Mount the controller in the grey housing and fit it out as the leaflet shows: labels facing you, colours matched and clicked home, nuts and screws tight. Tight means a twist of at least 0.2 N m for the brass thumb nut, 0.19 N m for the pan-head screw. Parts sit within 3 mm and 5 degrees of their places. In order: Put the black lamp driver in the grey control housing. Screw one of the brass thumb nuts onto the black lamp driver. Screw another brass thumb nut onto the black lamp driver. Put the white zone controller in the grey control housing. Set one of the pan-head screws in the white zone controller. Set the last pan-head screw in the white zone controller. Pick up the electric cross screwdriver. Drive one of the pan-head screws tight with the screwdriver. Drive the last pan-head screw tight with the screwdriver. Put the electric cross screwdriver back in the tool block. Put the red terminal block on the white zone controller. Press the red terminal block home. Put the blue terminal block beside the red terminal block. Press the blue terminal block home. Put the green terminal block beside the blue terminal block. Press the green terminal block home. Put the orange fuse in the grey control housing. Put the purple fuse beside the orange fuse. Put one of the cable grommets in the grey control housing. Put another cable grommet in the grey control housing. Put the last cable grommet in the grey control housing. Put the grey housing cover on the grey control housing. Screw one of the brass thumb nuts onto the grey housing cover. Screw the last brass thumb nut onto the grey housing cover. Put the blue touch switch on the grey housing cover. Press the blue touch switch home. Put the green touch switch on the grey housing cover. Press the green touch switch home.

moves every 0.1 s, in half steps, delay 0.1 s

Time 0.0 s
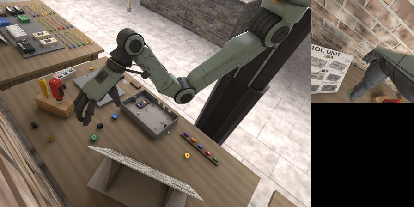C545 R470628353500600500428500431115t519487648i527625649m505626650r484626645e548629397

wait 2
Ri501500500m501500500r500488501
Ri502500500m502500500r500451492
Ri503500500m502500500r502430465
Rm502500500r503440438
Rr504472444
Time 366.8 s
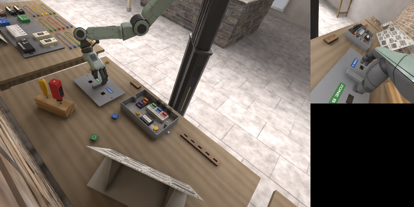C545 R437688472500600500573500431077t520510649i531605650m508607650r487549580e490615519

Rt500510500i500490500m500489500
Rt500509500i500489500m500489500
Rt500507500i500494500m500489500
Rt500501500i500494500m500494500
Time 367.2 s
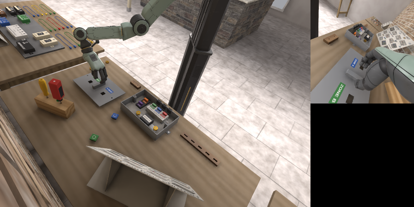C545 R437688472500600500573500431051t520522649i531592650m508593650r487549580e490615519

Rt500502500m500496500
Rt500503499i500495499m500498499r500500499
Rt499500500i500499500m500499500r500499500
Rt500501500r500499500
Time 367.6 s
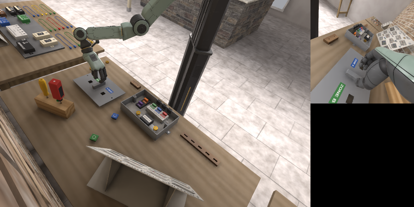C545 R437688472500600500573500431039t520527648i531585650m508586650r487549580e490615519

Ri500501500r500500501
hold
Rr500501500
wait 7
R500522500
R502542502498500502500
R502546502
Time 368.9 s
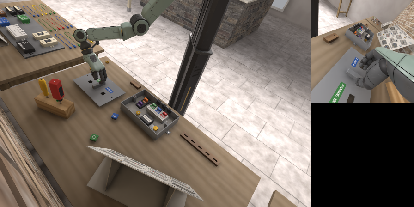C545 R437691472500600500573500431040t520527649i531586650m508586650r487549580e490615518

R500540500500500500500
R500528500
R500520500
hold
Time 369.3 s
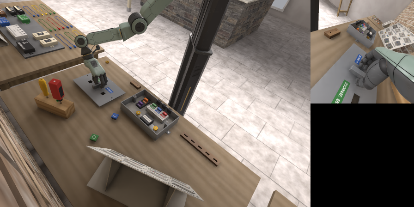C545 R437699473500600500573500431040t520527649i531586650m508586650r487549580e487613517

R500502500
hold
hold
Rt500503500i500497500m500496500
Rt500505500i500495500m500494500
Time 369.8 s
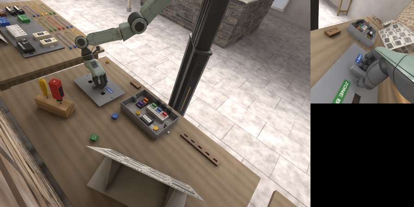C545 R437700473500600500573500431040t520527649i531585650m508586650r487549580e487612517

hold
Rt500504500i500495500m500494500
Rt500504500i500495500m500494500
Ri500495500m500494500
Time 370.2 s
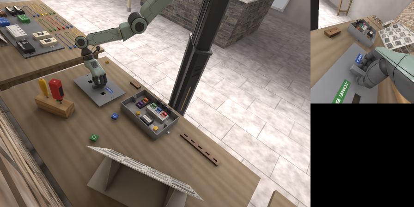C545 R437700473500600500573500431028t520532649i531579650m508579650r487549580e487612517

Rt500504500i500495500m500494500
Rt500504500i500495500m500494500
Rt499504500i500495500m500494500
Rt499504500i500495500m500500499
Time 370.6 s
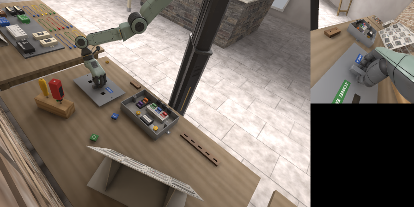C545 R437700472500600500573500431017t520537649i531573650m508572651r487549580e487612517

Rt500499500i500495500
Rt500507498i499497499m500494498
Rt502519494i498491496m499488496r500500497
Rt503531488i497487494m499484493r500500496
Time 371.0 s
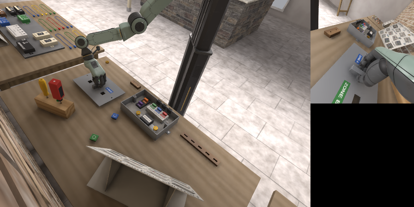C545 R437700472500600500573500431014t520537649i531571650m508571650r487549580e487612517

Rt504533487i497485494m499484492
Rr500500497
Rr500500497
Rr500500497
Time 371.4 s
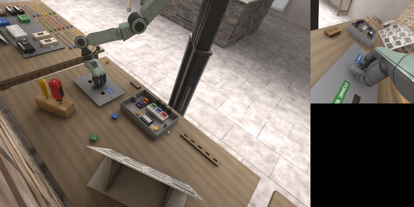C545 R437700473500600500573500431012t520539648i530570650m509570650r487549575e487612517

Rr500500497
R500482500r500501497
R500448500
R511424492m498484492r500501497
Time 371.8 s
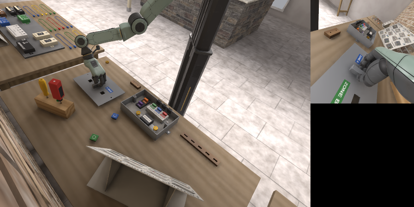C545 R437697473500600500573500431012t520539648i530570650m509570650r487549571e488613518

R528420480
R546432468i498485494r500501497
R563452452
R577474441
